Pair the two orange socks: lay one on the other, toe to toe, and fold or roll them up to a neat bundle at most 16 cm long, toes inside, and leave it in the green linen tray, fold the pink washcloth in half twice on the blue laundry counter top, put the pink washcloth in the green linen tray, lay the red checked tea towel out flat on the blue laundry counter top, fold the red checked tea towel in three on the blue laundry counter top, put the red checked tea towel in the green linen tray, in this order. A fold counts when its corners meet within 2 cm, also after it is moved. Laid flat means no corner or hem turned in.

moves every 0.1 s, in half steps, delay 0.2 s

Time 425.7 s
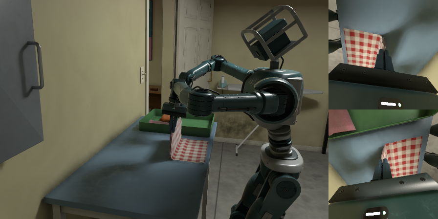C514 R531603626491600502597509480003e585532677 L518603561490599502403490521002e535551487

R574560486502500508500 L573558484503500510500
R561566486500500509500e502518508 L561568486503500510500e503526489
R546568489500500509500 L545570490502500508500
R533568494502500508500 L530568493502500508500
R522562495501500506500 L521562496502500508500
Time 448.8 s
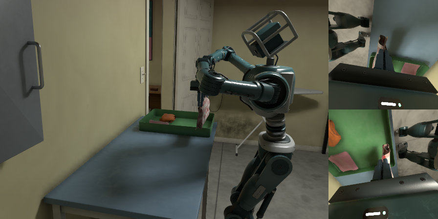C514 R569583672500600500597500476003e611521732 L554583610500600500403500524003e552541535

B500488500
B500493500
hold
hold
hold
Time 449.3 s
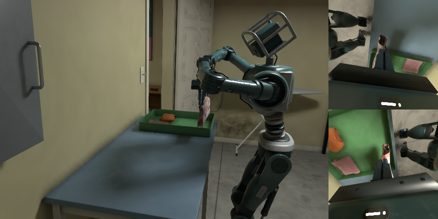C514 R571583679500600500597500476003e613521740 L555583617500600500403500524003e554541543

hold
hold
R508502523 L508502523
R514504549 L514504549
R521506575 L519506576500502500500
R527508590500502500500 L523506592
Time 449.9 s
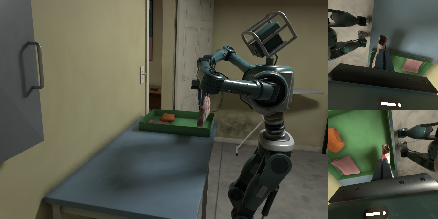C514 R572583680500600501597500476003e614521741 L556584618500600500403500524003e553541545

R529512595 L527510594502502499500
R528518589499502498500e579536540 L527518590
R524536568 L524536568
R519552544 L520554546
R512560523501500497500 L510562524501500497500
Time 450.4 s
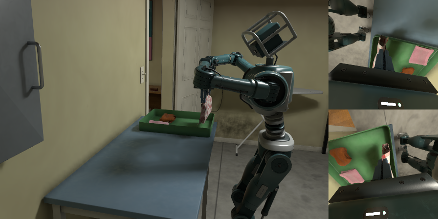C514 R579587704500600500597500475003e634531755 L562587642500600500403500526003e549540568

R503560510 L503560510500500496500
R494556505500500496500 L491554505499500494500
R482546505499500494500 L482546505499502494500
R470532507497502495500 L470534507497502495500
R460522510497500495500 L460522510497500495500
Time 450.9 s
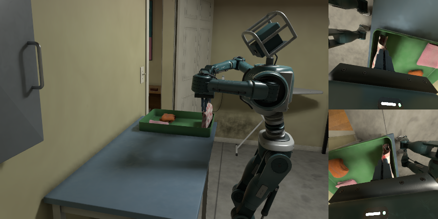C514 R581602711502600500597498475003e638539757 L564602649503600499403503526003e548549576

R456516511497500495500 L458516511499500494500
R455514510499500494500e459492486 L457514509500500496500
R459514508500500496500e460492485 L459512508498500496500
R463510508499500498500 L463512508498500496500
R479506507499500498500 L479508507
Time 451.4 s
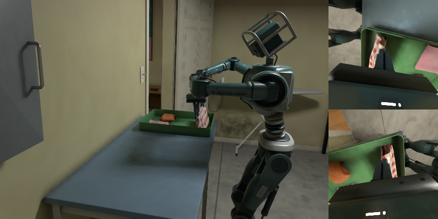C514 R570609713509600498596491474003e628539755 L554609652508600498404509526003e548553577

hold
R500500500
hold
hold
hold
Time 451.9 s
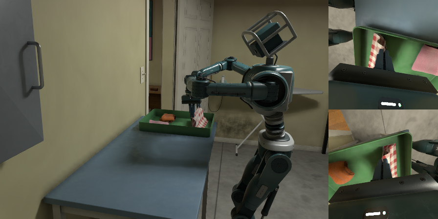C514 R565610715510599497596490474003e623539753 L549610653510599497404510526003e548554579

hold
L500498500
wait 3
R484510504499500498500 L486510503500500496500
R468522508500500496500 L470522507499500494500
R458528511499500494500 L460530510499500494500
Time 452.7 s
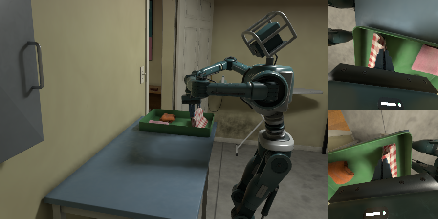C514 R565610715510599497596490474003e623539753 L549610653510599497404510526003e548554579

R458530511496500493500 L458530511499500494500
R462530509496500493500 L461530511497500495500
R463532510499500494500 L462532509496500493500
R464534510499500494500 L465534507498500492500
R466534509499500494500 L468534508498500492500
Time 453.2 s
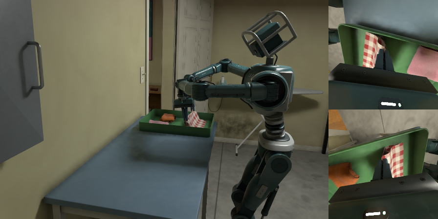C514 R555618717516599495595483475003e613542748 L539617655516599496405516526003e549558585

R470532507499500494500 L470534507499500494500
R474532507499500494500 L474534507499500494500
R479532507499500494500 L478530505497500495500
R482528505499500494500 L484528504497500495500
R490516503 L492516502
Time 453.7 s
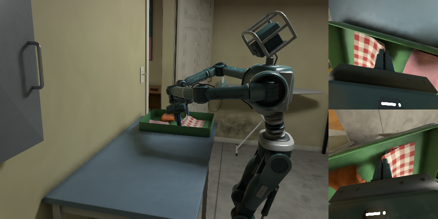C514 R546627719522597494594477475003e602549741 L530627657523597494406524525003e551564594

hold
L500500500
hold
hold
R500506500 L500506500
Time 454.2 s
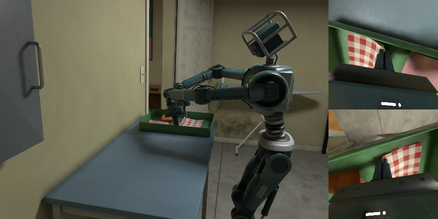C514 R544631720525597493593474475003e599552738 L528631658525597493407526525003e553566599

R500512500 L500512500
R498516501 L498514501
R498516501500500500511 L498514501500500500510
R494510501501500506500 L494510501501500506500
R490500503504500512520 L488502502504500512520
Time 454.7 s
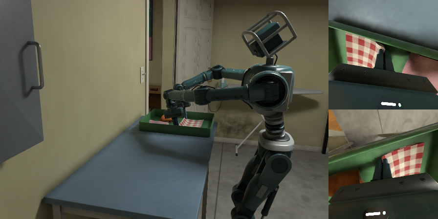C514 R544633720525597493593474475003e599553738 L528633658525597493407526525003e554567599

R487496505504500516500e509484509 L486496503506500515500
R486496503504500516517 L486496503505500518518
R488496502504500516500 L487496505504500516500
R486496503504500516500 L487496505504500516500
R488498504503500514500 L488498504505500513500
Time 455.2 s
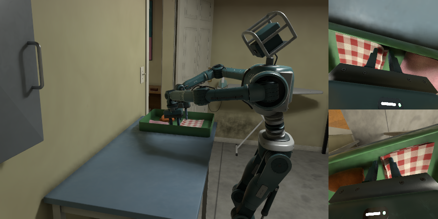C514 R541634721515599496596485475036e600551740 L525634659514599496405515526035e552566596

R490498503503500510500 L489498501503500510500
R494498501503500505500 L494498501501500506500
hold
hold
R496504502499500498491 L496504502501500497491
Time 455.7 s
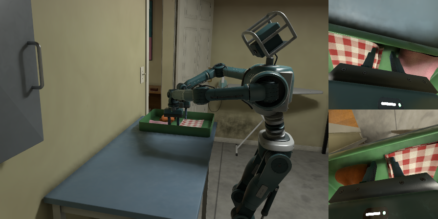C514 R538633721503600499597496474040e603550742 L522633659503600499404503526040e551565593

R492510502498500496486 L492510502500500496486
R489512501 L490512503
R492512502 L492510502
R496506502 L496508502
R498500501 L500500500
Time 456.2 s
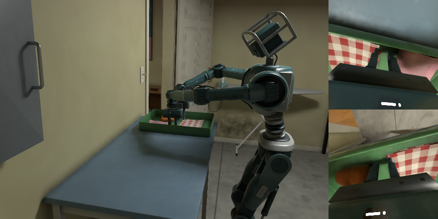C514 R537635722505600499597495474026e601551740 L520635660505600499404505526026e552566595

R500484500501500502500 L500482500499500503500
R502462499500500504500 L502462499500500504500
R509446500499500507500 L509446495505500504500
R521442498497500508504 L518440491507500505504
R546446497490500507500 L540446481513500502500
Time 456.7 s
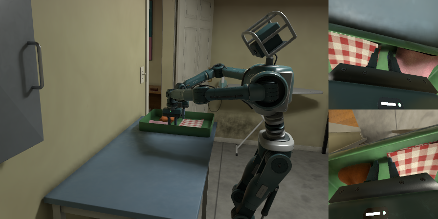C514 R536631722503600499597496474026e602549741 L520631660503600499404503526026e551564594

R571456497480500506503 L563456469519500497503
R582464498476500506500 L572462465524500494500
R581468496478500505500e595498543 L572468465523500492500e497492407
R563476496481500503500 L559478471517500493500
R546484497488500502500 L542484480513500495500
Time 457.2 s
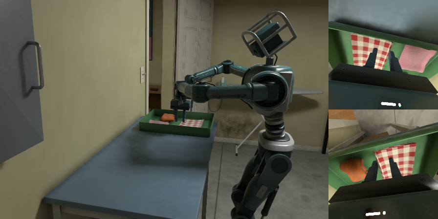C514 R551618721496599486597500474033e621545753 L533617654503599514403499526033e547558573

R524492499494500501500 L522492491
R506498499497500499500
hold
hold
hold
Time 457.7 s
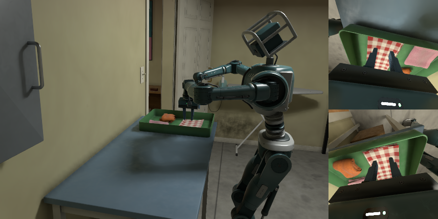C514 R561614721494597477597500474033e634545758 L543613649505597524403499526033e548558562

hold
R517500498501500502503 L521500493500500504503
R537498494503500505504 L545498488500498509500
R555496489505500509500 L570496484500496513500
R568496487506500508500 L588496479499496516500
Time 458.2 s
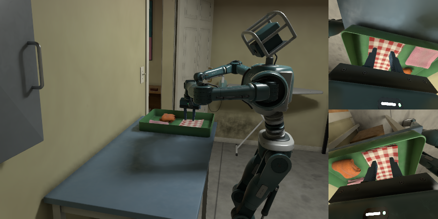C514 R564614720493597477597501474037e635545758 L546614648504597523403497526036e548558561

R572496487506500508500 L595496475500498518500
R574496486507500510503 L597496474500498518504
R573496484507500510500 L596496477500496518500
R570496486506500508500 L593498479501496515500
R555498489505500506500 L574498482499496512500e494492548
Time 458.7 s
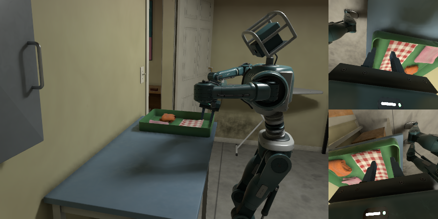C514 R583613717484597484596512475040e655550760 L571612642487596524404481523040e548555559

R539498493505500504500 L550498488500498509500e496486540
R521500496 L526500493e500496525
R506500499500500500500e508508498 Le499502507
hold
hold
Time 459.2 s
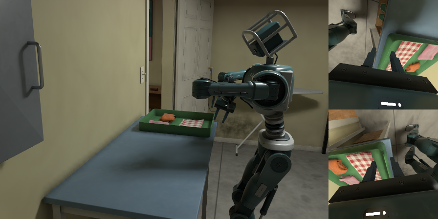C514 R594612715479597488595517475040e671555759 L585612638477594524406472521040e547553569

hold
hold
B496500500
B484500500
R502500499 B469500501
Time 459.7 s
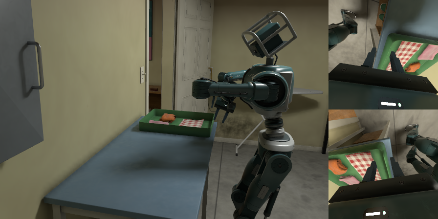C514 R594612715479597487595517475040e671556758 L585612638478595524406473521040e547553569

B456500501
B448500501
B447500502
B452500502
B463500501
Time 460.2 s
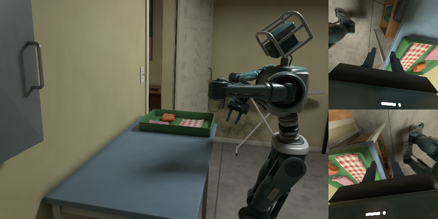C514 R614612709479597487595517475040e688556754 L606612633478595524406473521040e565553565

B478500500
hold
hold
hold
hold
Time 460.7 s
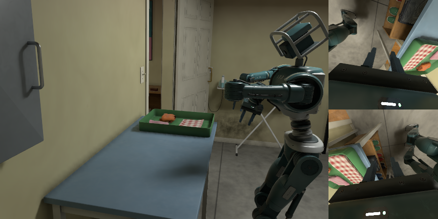C514 R628612706479597487595517475040e704556750 L619612629478595524406473520040e582553560

hold
hold
hold
hold
hold
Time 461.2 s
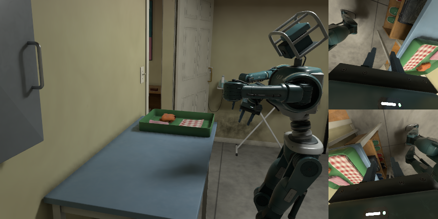C514 R627612706479597487595517475040e704556750 L619612629478595524406473521040e581553560

hold
hold
hold
hold
hold
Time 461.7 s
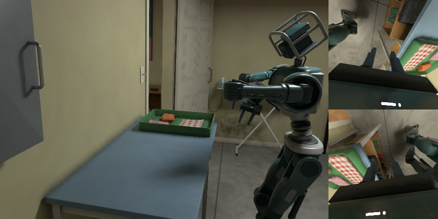C514 R627612706479597487595517475040e704556750 L619612629478595524406473520040e582553560

hold
hold
hold
hold
hold
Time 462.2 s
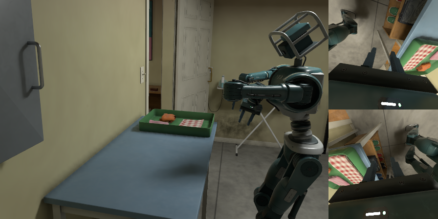C514 R627612706479597487595517475040e704556750 L619612629478595524406473520040e582553560

done
